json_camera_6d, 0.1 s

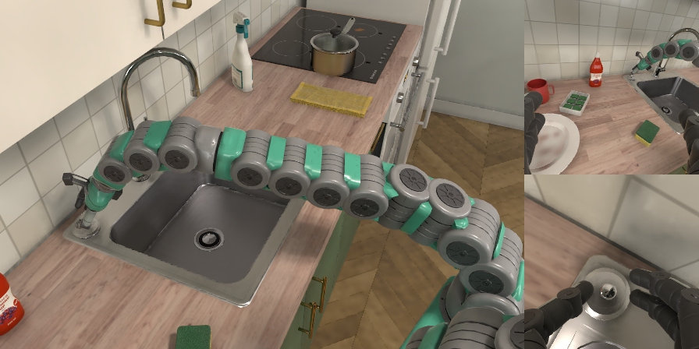R -430 94 1108, -58 52 62, -9 -80 60, 34, tips 0 -26 146, 12 25 147, -12 25 147. L -120 286 439, -60 -25 76, 76 -49 43, 126, tips 0 75 145, 12 -74 147, -12 -74 147. Camera 1754, 0 -76 -64
{"right": {"position": [-0.430, 0.094, 1.108], "rotation": [-0.809, -0.293, -0.510, -0.085, -0.799, 0.595], "gripper": 0.034, "thumb": [0.000, -0.026, 0.146], "index": [0.012, 0.025, 0.147], "middle": [-0.012, 0.025, 0.147]}, "left": {"position": [-0.120, 0.286, 0.439], "rotation": [-0.264, -0.833, -0.486, 0.756, -0.491, 0.432], "gripper": 0.126, "thumb": [0.000, 0.075, 0.145], "index": [0.012, -0.074, 0.147], "middle": [-0.012, -0.074, 0.147]}}

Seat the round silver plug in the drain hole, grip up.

{"right": {"position": [-0.433, 0.110, 1.122], "rotation": [-0.809, -0.294, -0.510, -0.085, -0.799, 0.595], "gripper": 0.034, "thumb": [0.000, -0.026, 0.146], "index": [0.012, 0.025, 0.147], "middle": [-0.012, 0.025, 0.147]}, "left": {"position": [-0.120, 0.287, 0.439], "rotation": [-0.264, -0.833, -0.486, 0.756, -0.491, 0.432], "gripper": 0.126, "thumb": [0.000, 0.075, 0.145], "index": [0.012, -0.074, 0.147], "middle": [-0.012, -0.074, 0.147]}}
